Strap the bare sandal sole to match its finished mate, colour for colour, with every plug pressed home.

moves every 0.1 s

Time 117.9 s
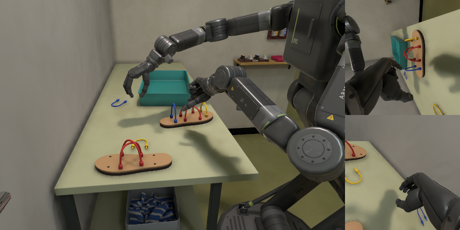C525 R466584471486599499407487464027t515526624i521568625m504568625r488568622l473570609e554527531 L517584447426564519475500403056t515502625i515405626m507457574r490459566l479461559e577571348

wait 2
Lt500501500i501498500m499500504r500501501
Lt500504500i502495500m499497520r500504511l501502505
Lt500508499i504492499m498476541r498489539l501500525
Lt500509498i505492498m498445543r497460552l497477545
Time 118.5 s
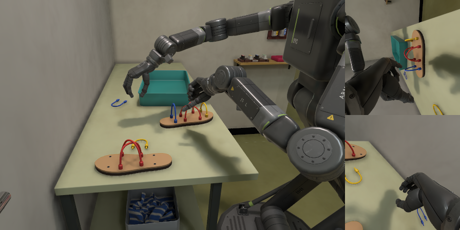C525 R466584471486599499407487464027t515526624i521568625m504568625r488568622l473570609e554526531 L517584447426564519475500403066t515506624i518399626m505452599r490462584l480464569e577571348

Lm499449527r497435538l491442538
Lm500465507r500453515l493442516
Lm500484500r501477500
Lr500488498l500487495
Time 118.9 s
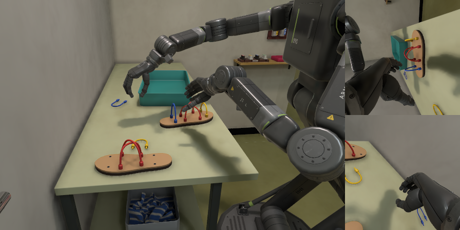C525 R466584471486599499407487464027t515526624i521568625m504568625r488568622l473570609e554526531 L517584447426564519475500403096t515512623i521394624m504396626r488400623l472402605e577571348

Ll500494497
Rt500497501i500505501m500497499 Ll500496498
Rt499486502i498517502m500485488r500491495l501496499 Lr500499500l500497499
Rt500474501i496529500m501479472r502474476l504480490 Ll500498499
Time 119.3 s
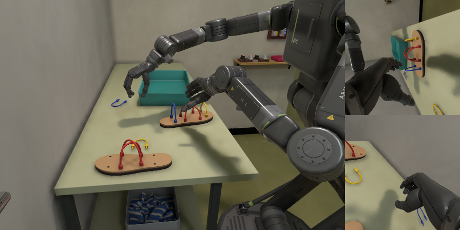C525 R466584471486599499407487464037t515517626i520580627m504556616r487561618l474566609e554526531 L517584447426564519475500403096t515512623i521394624m504394625r487393622l472396603e577571348

Rt500470499i495528498m501483461r502474460l506471473
Rt500476497i496520497m501492469r502485456l505477458
Rm501498481r501498474l502490466
Rm501499491r500500490l500499480
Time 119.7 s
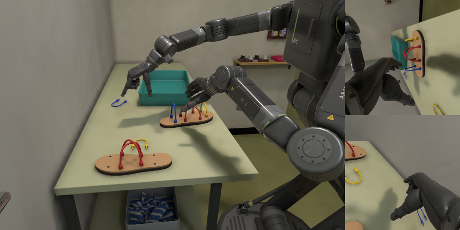C525 R466584471486599499407487464070t515489623i515604624m506544577r490540571l479538565e554526531 L517584447426564519475500403096t515512623i521394624m504394625r488393622l472397603e577571348

Rr500500498l500501493
Rt500501501i500498501m500500498r500500496l500501497 Lt500492502i500506502m500502500r500502500l500502501
R502500497499500500500t500507501i500492501 L498497496499498499500t500486502i500513502m500508500r500508500l500506503
R503501494498501499500t500512501i500488501 L493494491498496498500t500484501i500515501m500512500r500511500l500510505
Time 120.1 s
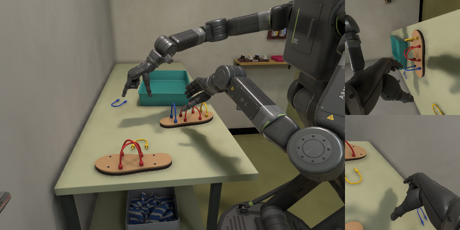C525 R466584470486599499407487465067t514490623i515600625m506544575r490540567l479539560e554527531 L517584447426565518476500403091t515505624i521401626m504397625r488397622l472401605e577571348

R504504489496502498500t501514501i500487500 L485488482497493496500t500488500i500511500m500512500r500511500l500511504
R506507484494504497500i500488500 L478483473496489493500t500490500i500509500m500512500r500511500l500512502
R508511478492505497500i500488500 L471478464494486491500t500488500i500511500m500512500r500511500l500511501
R510513472490506496500t500503498i500488500 L467475460493484490500t500487500i500510500m500512500r500511500l500511500
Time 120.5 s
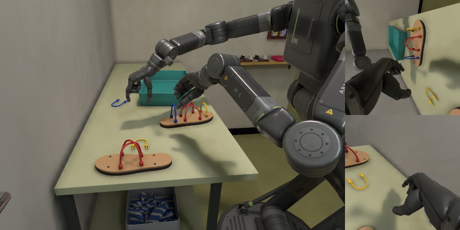C525 R468587463490599491405488471043t516504625i515581625m506544574r490540567l479539560e553529529 L508578435431572503490495401054t515487625i521419626m504416625r488414622l472418609e572567346

R510514468488506495500t499508500i500488500 L465474458493483489500t500489500i500510500m500512500r500512500l500512500
R511515467488507495500t499511500i500489500 L465474457493482489500t500491500i500512500m500512500r500512500l500506500
R511515467488507495500t500511500i500495500 L465474457492482489500t500498500i500506500m500511500r500512500l500505500
R512515467487507495500t500510500i500496500e500516485 L464474458492483490500t500497500i500505500m500506500r500505500
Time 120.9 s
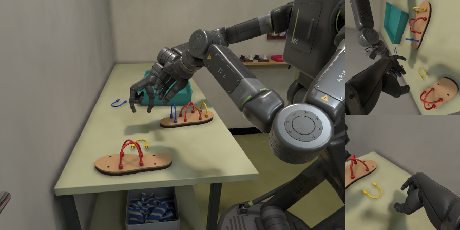C525 R472593450496597476402491481026t515516625i515570625m506544574r490540567l479539560e553536524 L495569418444581481512485402033t515478625i521430626m504430626r488429622l472428609e563558345

R512516466487507494500t500510500 L464474458492483490500t500500499m500500499r500504500
R512516467487507495500t501504499i501492498m500500499r500500499l500500499 L464475458493483489500t501493498i500506498m500501499
R512515467488507495500t500501500i500499500m500499500 L464474457492482489500t500501500i500501499m500501500
R511515469488506495500t500501500i500499500m500500501 L464475457492482489500t500495499i500503499m500502500
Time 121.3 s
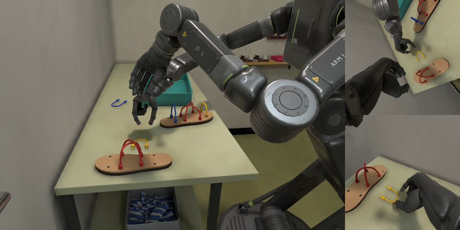C525 R477600437500592460400496491018t515522624i516566625m506543574r490540566l478539559e554543517 L482560400463585462531473409027t515475624i521434625m504432625r488431622l472429609e553547346

R509512474490505496500t501512498i501492498m500500499r500500498l501500499 L467477461493484491500t501490498i500505499m500503499
R508510479491505497500t500501500i499502500m500501500r500500501l501500501 L471479466494486492500t501485497i500507499m500504499
R506506485494504498500t500500501i499504501r500500501l500500501 L478484474495490494500t499504502i500496501m500499501
R505504490496502498500m500500501 L486488483496493496500m500498501
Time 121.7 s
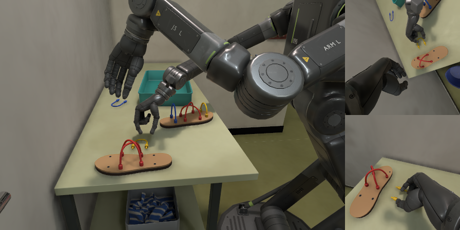C525 R479603428501587451400500497015t515526625i515567625m506544574r490540566l479539560e556549512 L472553387479585451542463417019t515468623i521436625m504433625r488431622l472429609e546536350

R503501496t500499500 L494494492498496498500t499509502
hold
hold
L501498501
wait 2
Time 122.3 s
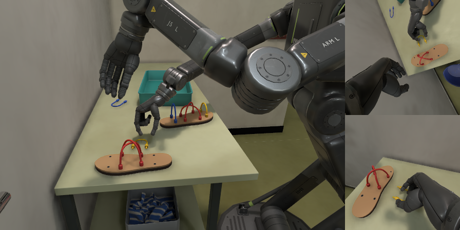C525 R480604428502587450400500497016t515525624i515568626m506544575r490540566l478539560e556550511 L470552386482585450544461419027t515474624i521432625m504432625r488431622l472429609e545534351

hold
R501498501 L501499502
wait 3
R501501501
R501504500
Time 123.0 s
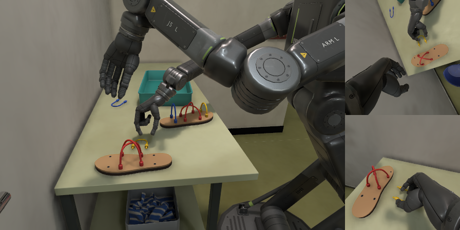C525 R480604428502587450400500497016t515525624i515568626m506544575r490540566l478539560e556550511 L470552386482585450544461419027t515474624i521432625m504432625r488431622l472429609e545534351

R501509498
R501513496
R501517496
R501518496e501505489
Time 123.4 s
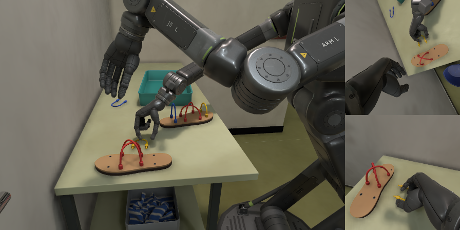C525 R479609426502587450400500497016t515525624i515568626m506544575r490540566l478539560e556552508 L470552386482585450544461419027t515474624i521432625m504432625r488431622l472429609e545534351

R502516497e501504490
R501512498e501503492
R502507499e501503494
R501504499e500501496
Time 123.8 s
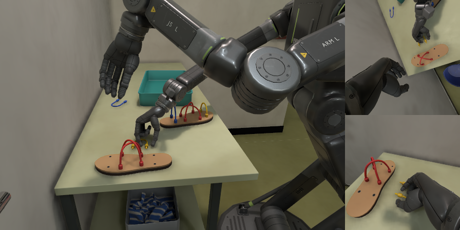C525 R480614425502587450400500497016t515525624i515568626m506544575r490540566l478539560e557553505 L470552386482585450544461419027t515474624i521432625m504432625r488431622l472429609e545534351

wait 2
Ri500501500
hold
Rt499501500
Rt499505500i500495500
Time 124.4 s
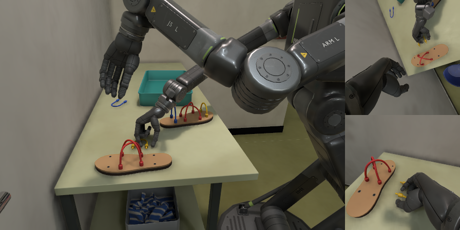C525 R480614425502587450400500497016t516525624i515568625m506544575r490540566l478539560e557553505 L470552386482585450544461419027t515474624i521432625m504432625r488431622l472429609e544534351

R501500501500501500500
Ri500495500
Rt499505500i500495500
Ri500495500
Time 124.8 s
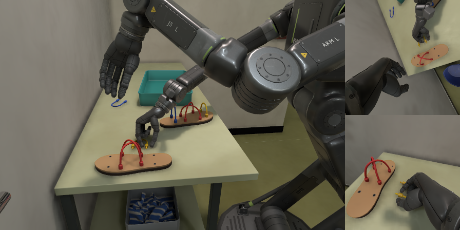C525 R480614425502587450400501498009t516529625i515562626m506544575r490540566l478539560e557553505 L470552386482585450544461419027t515474624i521432625m504432625r488431622l472429609e544534351

Rt499505500i500494500
Rt499505500i501494500
R501499501t499506500i501494500
R501497501t499507499i500498499
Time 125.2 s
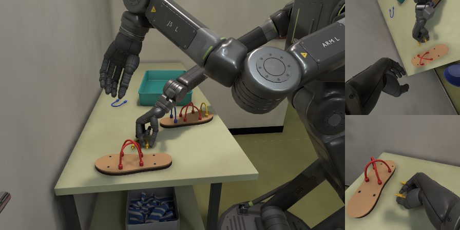C525 R480614425502587450400501498003t516533625i516557626m506544575r490540566l478539560e557553505 L470552386482585450544461419027t515474624i521432625m504432625r488431622l472429609e544534351

R501494501t499506498i501494498m500500499r500500499
R501488501500499501500t500509497i502489496m500500497r500500497l501500497
R501481501501499502500t501507498i502490497
R501478501503499504500t501506498i501493498m500500497r500500497
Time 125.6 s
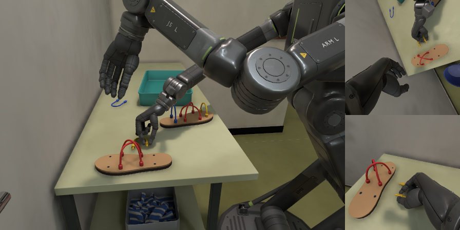C525 R479611425501587450400500497001t515534625i516556626m506544572r490540564l479539558e556552507 L470552386482585450544461419027t515474624i521432625m504432625r488431622l472429609e544534351

R501477501506498507500m500500497r500500497l500500498
R500480501509497510500m500500497r500500497l500500498
R500481500512496512500m500500497l500501498
R500483499513495514500 L501499503
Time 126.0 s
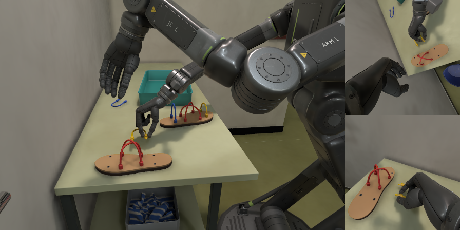C525 R479604425492591460401489493001t515534625i516556626m506544568r490540561l479539555e555550508 L470552386482585450544461419027t515474624i521432625m504432625r488431622l472429609e545534351

R500483499514495515500m500500498r500501499l500501499 L500499506
R500484500514495516500e497494500 L500500513
R500484501514495516500 L499500519
R500484501514495515500t501507498r499501499l500500499 L498501527
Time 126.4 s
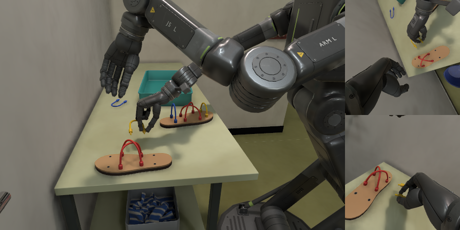C525 R478598426475594476406471483001t515533625i516556626m507544567r490541560l478541554e554548509 L470553389482585450544462419027t515474624i521432625m504432625r488431622l472429609e543534354

R500484500514495515500 L497502533
R500485500514495515500 L496503537
R500485500514495516500 L496503538
R500485500514495516500 L496502538
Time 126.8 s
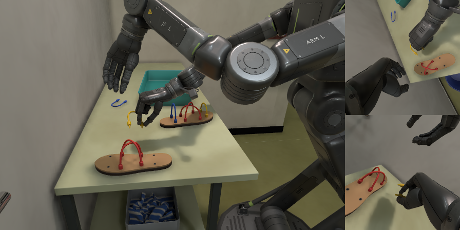C525 R477592426458590491415457470001t516534625i516556626m507544567r490541559l478540553e554547508 L468554402482585450543461419027t515474624i521432625m504432625r488431622l472429609e540533363

R500485500514495516500e496494498 L497502537
R500485501514496515500e495492498 L497503536
R500485501514495515500 L497504535
R500486501514495515500 L497504531
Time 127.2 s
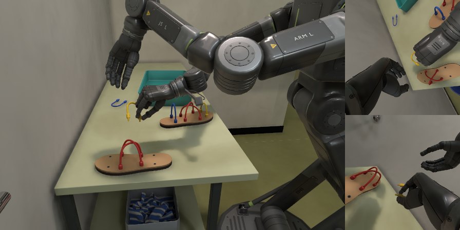C525 R476586426440580504427447456001t516534625i516556626m507544567r490541559l478540553e552545508 L466556416482585450544461419027t515474624i521432625m504432625r488431622l472429609e537532374

R500486501514495516500 L497506523
R500487501514496515500 L497508513
R500488500512496514500 L498509505
R500490500510497511500 L499507499
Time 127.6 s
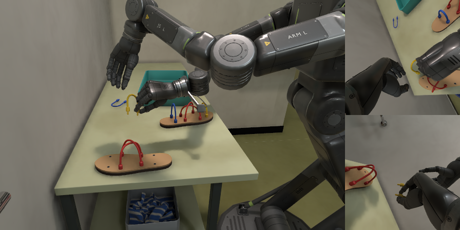C525 R475581427425565513441443443001t516534625i516556626m507544567r490541559l478540553e552544508 L464559422482585450544461419027t515474624i521432625m504432625r488431622l472429609e537532379

R500492500507498508500 L500505497
R501495500504499504500t502506498 L500503498
hold
R501499501 L501499500
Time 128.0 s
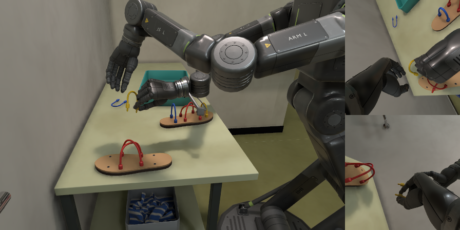C525 R474579427421559515446443438002t516533624i516556626m507544567r490541559l478540553e551543508 L464561422482585450544461419027t515474624i521432625m504432625r488431622l472429609e537533379

hold
hold
hold
hold
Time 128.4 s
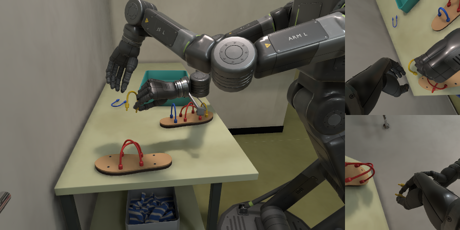C525 R474579427421559515446443438002t517533624i516556626m507544567r490541559l478540553e551543508 L464561421482585450544461419027t515474624i521432625m504432625r488431622l472429609e537533378

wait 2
L502501500501500499500
L502504500502501497500
L502510500504501495500
L501514501506502493500
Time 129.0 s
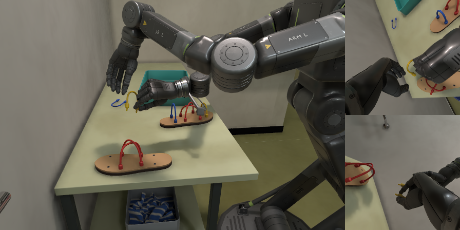C525 R474579427421559515446443438002t517533624i516556626m507544567r490541559l478540553e552543508 L464564421485587453541462417027t515474624i521432625m504432625r488431622l472429609e537533379

L503518501506502492500
L504518501506502493500
L506516501504501496500
L506513501502500498500
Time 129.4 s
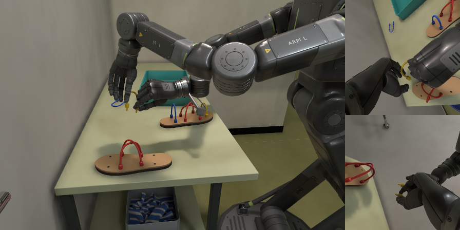C525 R474579427421559515446443438002t517533624i516556626m507544567r490541559l478540553e552543508 L465570422491591459536465414027t515474624i521432625m504432625r488431622l472429609e538536379

L505509501
L504505501
hold
hold
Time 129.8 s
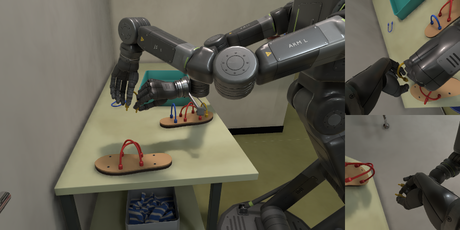C525 R474579427421559515446443438002t517533624i516556626m507544567r490541559l478540553e552543508 L467573422492591460536465414027t515474624i521432625m504432625r488431622l472429609e539538379

hold
L501499500t500496500i500502500m500503500r500503500l500503500
L501499500500501500500t500494500i500504500m500505500r500506500l500505500
L501500500i500505500m500505500l500505500
L501500500500500500500t500495500i500505500m500505500r500506500l500506500
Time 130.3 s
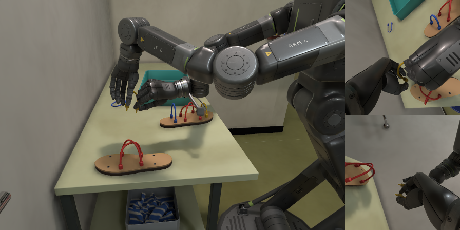C525 R474579427421559515446443438002t517533624i516556626m507544567r490541559l478540553e552543508 L466573422491591460536465413018t515469624i521436625m504437625r488436622l472434609e539538379

Lt500496500i500505500m500505500r500506500l500506500
Lt500496500i500505500m500505500r500506500l500506500
L502499501t500496500i500505500m500505500r500506500l500506500
Lt500495500i500505500m500505500r500506500l501506500
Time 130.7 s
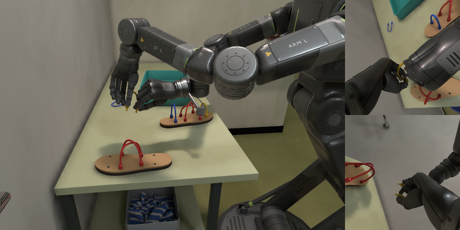C525 R474579427421559515446443438002t517533624i516556626m507544567r490541559l478540553e552543508 L467573422492591460536465414007t515465625i521441626m504444625r488445622l472443610e539538379

Lt500500499i500500499m500505500r500506500l501506500
Rt500506499 Lt500501499m500505500r500506499l500506500
Lm500506500r500506499l500506500
Lt501494499i500503500m500500499r500501500l500501500
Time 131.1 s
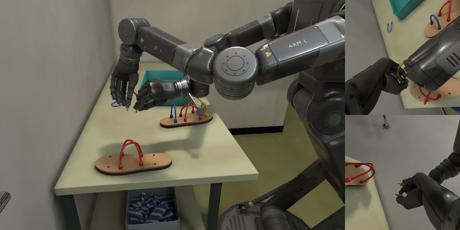C525 R474579427421559515446443438002t517533625i516555626m507544567r490541559l478540553e552543508 L467573422492591460536465414006t515466624i521441625m504449626r488452621l472450610e539538379

Rt500505498i501495498 Lt501488497i500506499m500500498
Rt500502499i500498499 Lt501488497r500498500
Rt500499500i500501500 Lt501488497i499506498m500502499
Rt500499500i500501500 Lt501487496i499507498
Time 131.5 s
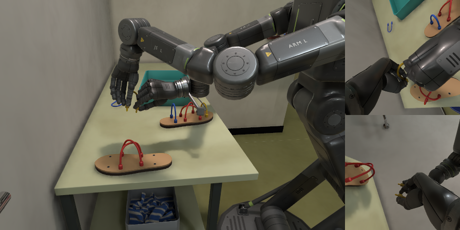C525 R474579427421559515446443438003t516532625i516556626m507544567r490541559l478540553e552543508 L467573422492591460536465414003t515462624i521442625m504447625r488450621l472448610e539538379

R502498500t500498500i500502500 Lt502486495i499508497m501503498
R505495500t500498500i499503500e498495501 Li499509497m501504498
R510492499t500495500i499507500m500500501r500500501l500500501
R516487497501499500500t499491500i499512500m500499503r500499503l500500502
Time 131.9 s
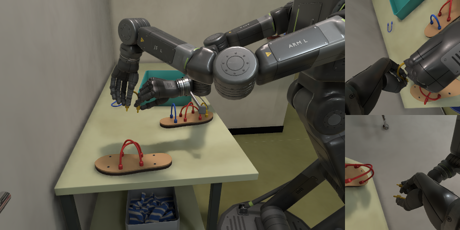C525 R475578427421559515446443438008t516529625i516560626m507544567r490541559l478540554e551542508 L467573422492591460536465414002t515461624i521442626m504447625r488450621l472448610e539538379

R521486495t499487500i499516500m500500505r501498503 L501499499500499501500
R522487493503496500500t499484500i499517500m500500505r501498503l500500502 L500500496502497501500
R519493490505493500500t500483500i500517500m500500504r500500502 L498502492504494501500
R514500488508489499500t500482500i500517500r500501504l501499504 L496504487506491502500
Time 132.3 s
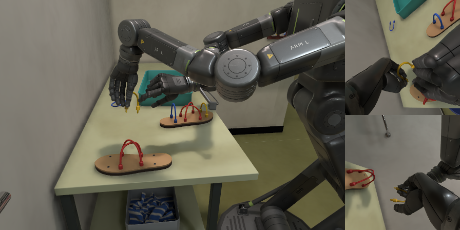C525 R483574424420558513449446433036t515511625i515581626m507543573r490539563l478540556e551540510 L466574421492592461539467414002t515461624i521442626m504447625r488450621l472448610e539539377

R509507486510487499500t500482500i500517500e495487499 L494506482508488503500
R506512484512484498500t500489499r500500502 L493508478509485504500
R504514483513483498500t500497499m500500501 L493508477511483504500
R504514483513482498500 L493509477511483504500
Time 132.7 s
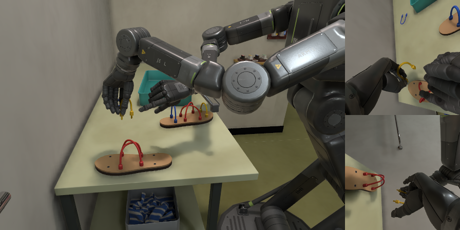C525 R485579417419559506465460415060t515495624i515598626m507543574r490540566l479539559e549535509 L463578413495596473558481421002t515461624i521442626m504447625r488450621l472448610e543544370

R504513484513482499500 L493509476511483504500
R504514484513483498500 L493509476510484504500
R504514484513483498500 L493509476511483504500
R504514484513483498500 L493509476511483504500
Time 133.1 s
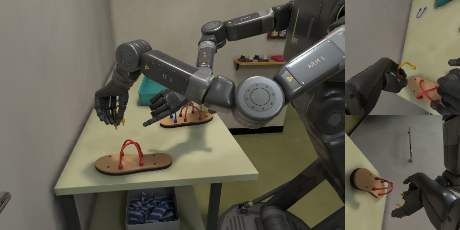C525 R487585410420560497485476404060t515496624i515598626m507543574r490540566l479539559e546530506 L460582404494599486575495434002t515461624i521442626m504447625r488450621l472448610e548550363

R504513484513482498500e492478481 L493509477511483504500
R503513484513483498500e493477478 L493509477510483504500
R503514485512483498500e494479475 L493510478510484504500
R503517487511485498500e497490476 L494511480510485504500
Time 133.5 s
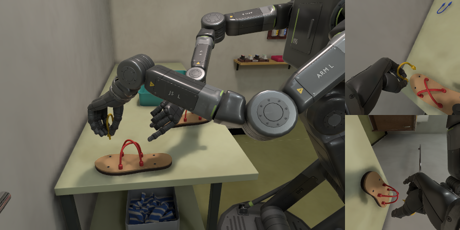C525 R488591404423563490507492401060t515496624i515598626m507543574r490540566l479539559e544522498 L457586395491600498588507452002t515461624i521442626m504447625r488450621l472448610e553555359

R503520489509488499500e500501480 L495514483508487503500
R503524493506492499500e503514487 L497519488506490502500
R503525496503495499500e504522491 L499524492504494501500
R502521500 L500526497502497501500
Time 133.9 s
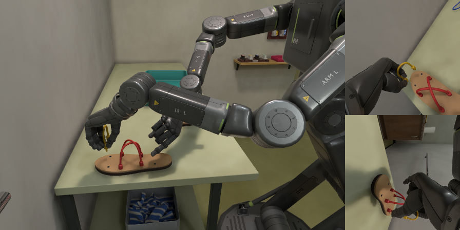C525 R488600401425565487517500401060t515496624i515598626m507543574r490540566l479539559e545525493 L455594391489599505592512464002t515461624i521442626m504447625r488450621l472448610e556559357

R502514500 L501524500
R501506501 L501518501
L501512501
L501505501
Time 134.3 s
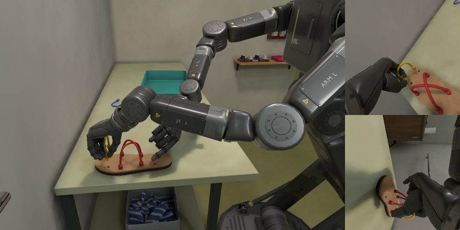C525 R488603401425565487517500402060t515496624i515598626m507543574r490540566l479539559e546529492 L455601391488599505593512464002t515461624i521442626m504447625r488450621l472448610e558561358

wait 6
L501498501
hold
hold
R500502500 L501499501
R498506500 L501500501500500501500
